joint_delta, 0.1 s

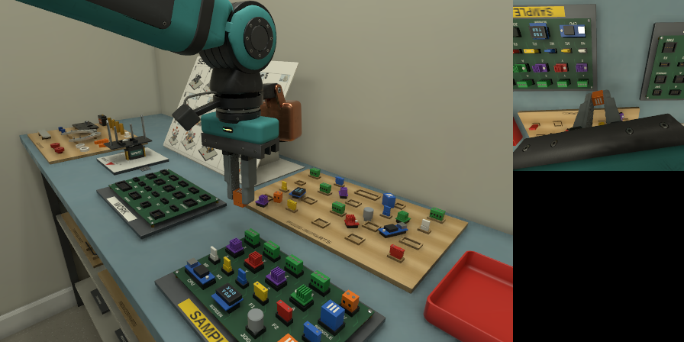R joints 14 -5 112 0 73 -11, 579 -129 91, 0 -1 -100, 4 100 -1, 19. Camera 216 -405 313, 77 52 -38, 56 -83 0

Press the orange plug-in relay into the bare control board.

R436473527503498613482
